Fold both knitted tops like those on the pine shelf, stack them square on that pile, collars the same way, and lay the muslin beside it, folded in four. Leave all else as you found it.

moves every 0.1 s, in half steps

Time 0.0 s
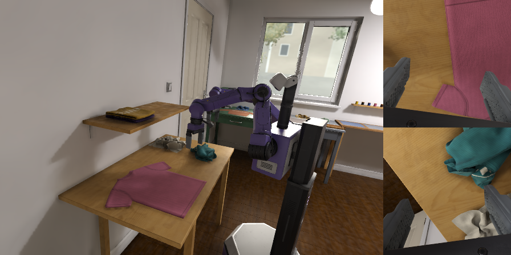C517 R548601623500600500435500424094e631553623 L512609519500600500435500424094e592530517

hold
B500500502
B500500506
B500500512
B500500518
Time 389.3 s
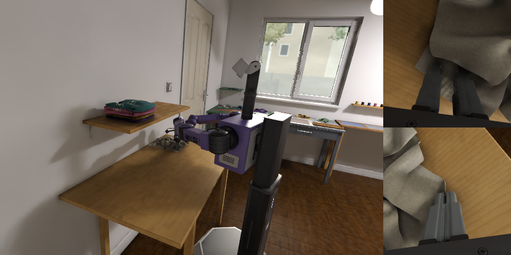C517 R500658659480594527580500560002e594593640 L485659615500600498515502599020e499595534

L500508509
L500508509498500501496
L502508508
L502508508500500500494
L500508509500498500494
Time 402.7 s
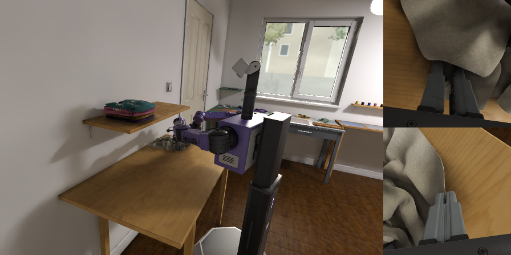C517 R510647651475593527591513539002e607590643 L486659614499600499551501586013e496596532

hold
hold
hold
hold
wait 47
L498496496500496504500
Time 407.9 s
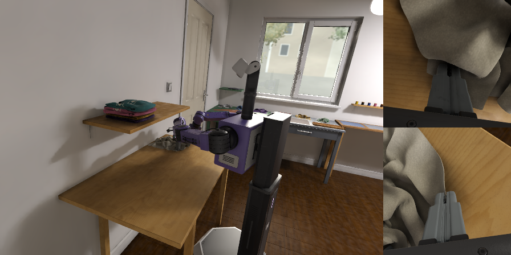C517 R510647651475593527591513539002e607590643 L486659614499600500551500586004e495596531

L500488491502494508500
L502478486504494512495
L505474479506494513500
L504474473509490513500
L505476466510484515500
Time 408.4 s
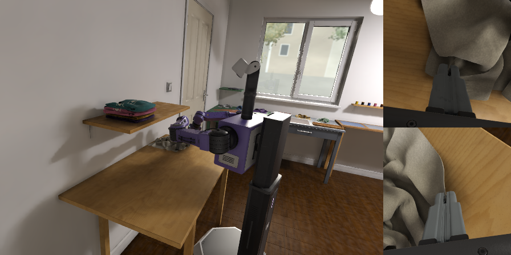C517 R510647651475593527591513539002e607590643 L487654610489599505546501589002e487594525

L505476457511480517500
L504476446511478517500
L504478433511478517500e453476443
L504480424512478514500e454480436
L504480415510478515500e459474436
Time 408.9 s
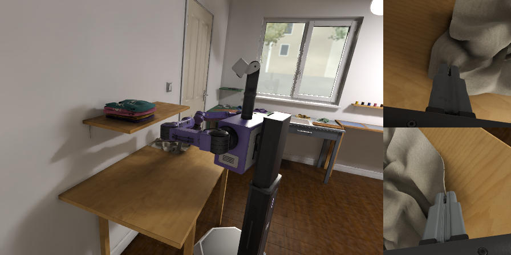C517 R510647651475593527591513539002e607590643 L488649596475596512530496595002e476588512

L504482413510478515500e464470437
L503488438505484511500e477476458
L503494470e491490482
hold
L498500501
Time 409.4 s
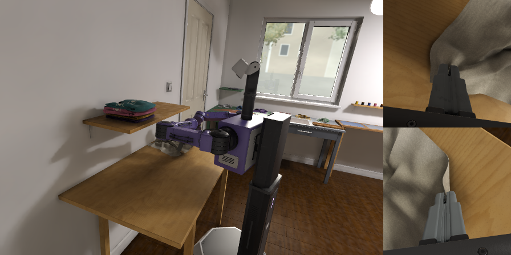C517 R510647651475593527591513539002e607591643 L489647586468594512522495597002e471584504

hold
L499500498
B499500501
B492500508
B478500520
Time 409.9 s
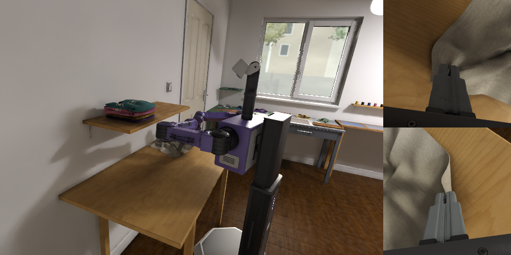C517 R509647649475593527591513540002e607591642 L489648584468594511521495598002e472584502

B463499534
R504492491 B451498545
R503492492 L503494492 B443497552
B440497554
B444497551
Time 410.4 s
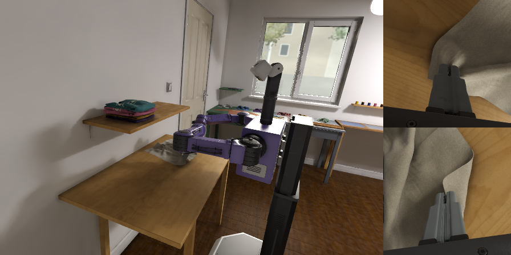C517 R510646617471593522583513555002e606591629 L501647550467594506504494600002e496584469

B452498543
B463499532
L497502504 B478499518
R497504504
R496506506 L496504506
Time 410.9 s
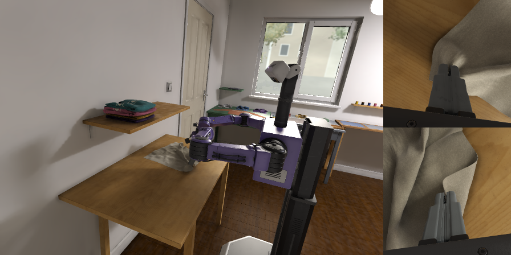C517 R512646603469593520578513561002e608591621 L509647535466594504496494600002e514584451

hold
hold
hold
hold
hold
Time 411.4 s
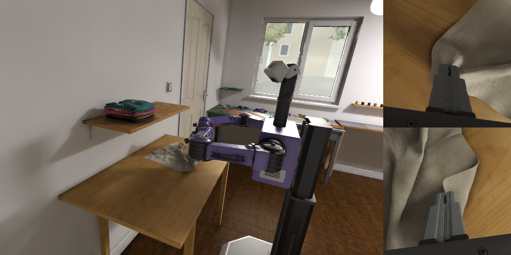C517 R512647603469593520578513561002e608591621 L509647536466594504496495600002e514584452

hold
hold
hold
R526492489503510501500 L499492485502506499500
R549484478504520500500 L499484471502510499500
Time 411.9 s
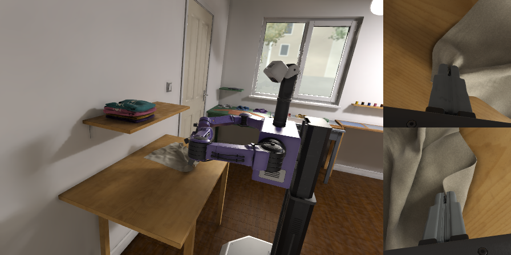C517 R514646603469593522580513559002e608590622 L508646534466594505498494600002e514584451

R565474470506526499500 L498474461503514501500
R564468468506526499500 L499468458503514501500
R559466470506528499500 L498464461502514499500
R553464471506528499500 L497462463502514499500e500496446
R547460472506528499500 L498458465502514499500e502496445
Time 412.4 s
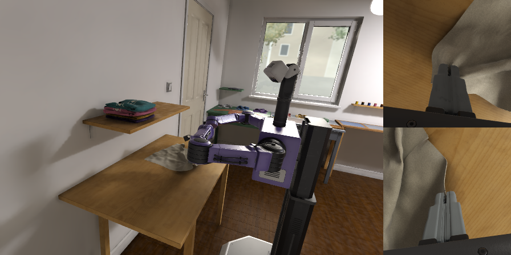C517 R527640596474591531589511543002e613586623 L508640526467594510508492599002e513582438

R540456473506526499500 L498456465502514499500
R533452472504520500500 L498452465503510501500
R524446472504510503500 L497446468502504504500
R519438470 L499440467
R513432467502500504500 L499432467500500504500
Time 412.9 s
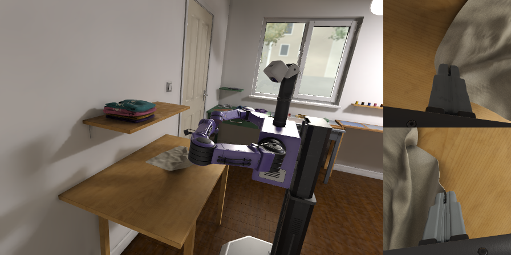C517 R534626589476590537594511532002e612580623 L508626518466593514514490598002e514577428

R511426463502500504500 L497426468502500504500e512468465
R507422461503500505500 L497422468503500505500e513472467
R505418462 L498418470503500505500
R504416462502500504500 L500416473501500506500
R505414466502502504500 L503414474500500504500
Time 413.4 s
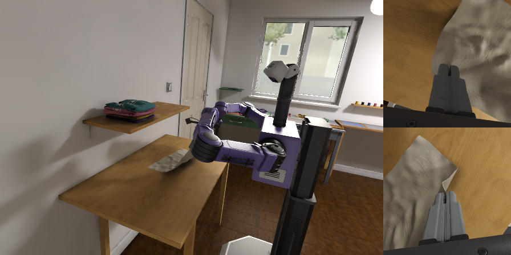C517 R535608581473588539593514533002e608571620 L507608511462591516515489598002e517569420

R507414470503502505500 L504414478500500504500e515462481
R510414475503500505500 L504414478502500504500
R511414477503500505500 L506416481502500504500
R512414479503500505500 L506414481503500505500
R511414481503500505500 L509412482501500506500
